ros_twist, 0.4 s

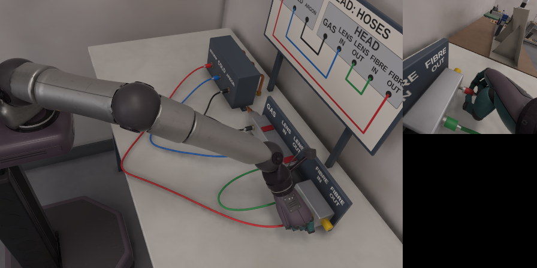R 680 -453 44, 37 1 -93, 2 -100 0, 3, tips 19 33 107, 18 58 108, 7 45 62, -10 43 56, -22 42 51. Base. Camera 190 -749 874, 31 60 -74, 93 -36 9

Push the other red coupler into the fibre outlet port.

twist: {linear: {x: 0.020, y: 0.002, z: -0.001}, angular: {x: 0.00, y: 0.01, z: -0.05}}
gripper: {position: 0.000}
thumb: {thumb_x: 0.000, thumb_y: 0.016, thumb_z: -0.012}
index: {index_x: 0.005, index_y: -0.014, index_z: -0.011}
middle: {middle_x: 0.000, middle_y: 0.000, middle_z: 0.000}
ring: {ring_x: 0.000, ring_y: 0.000, ring_z: 0.000}
little: {little_x: 0.000, little_y: 0.000, little_z: 0.000}
cmd_vel: {linear: {x: 0.000, y: 0.000}, angular: {z: 0.000}}
